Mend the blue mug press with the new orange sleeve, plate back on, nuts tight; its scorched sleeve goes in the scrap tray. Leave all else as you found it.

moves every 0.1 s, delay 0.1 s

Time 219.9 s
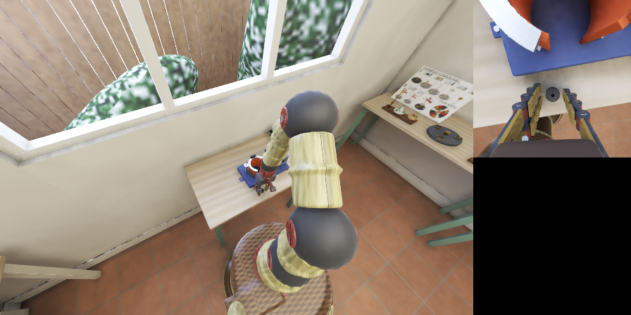C554 R545725354500600500593500536040e545558316

R500499499500500500473
hold
hold
hold
hold
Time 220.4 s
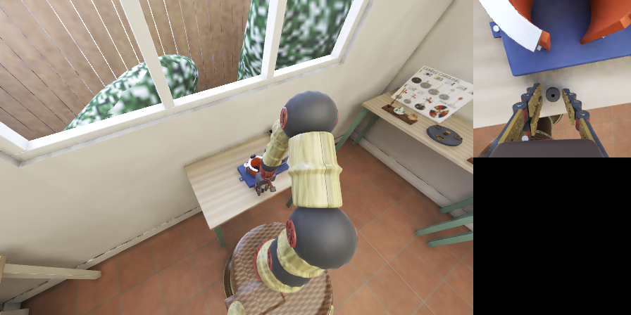C554 R545725354500600500593500536037e545558316

hold
hold
hold
hold
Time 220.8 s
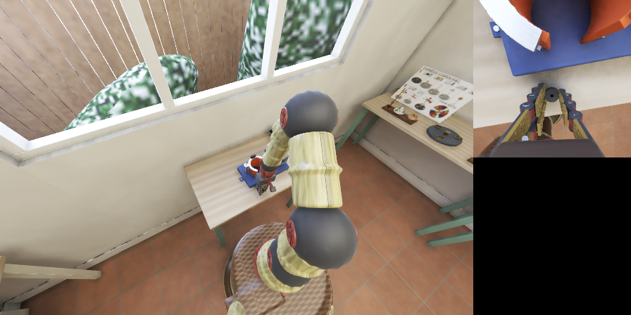C554 R545725354500600500593500536023e545558316

hold
hold
hold
R500490499500490500500
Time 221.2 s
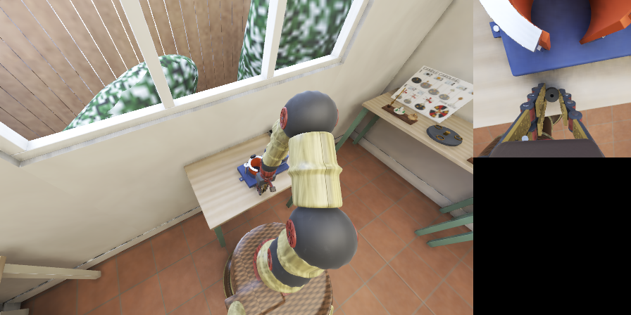C554 R545725354500600500593500536023e545558316

R500479500500478500500
R499464501500465500500
R497454503500455500500
R495448504500449499500
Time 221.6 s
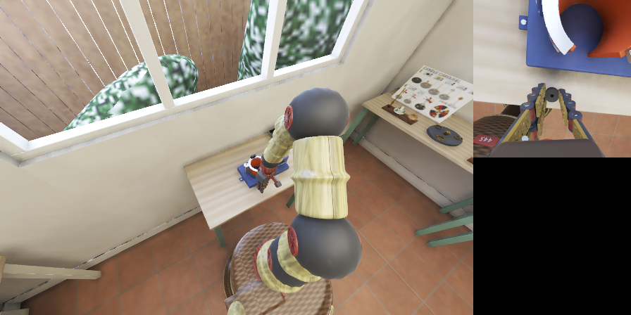C554 R544715354500600500574500568023e546553309

R495447505499447499500
R494448506499447499500
R493452508499448500500
R489460513499448500500
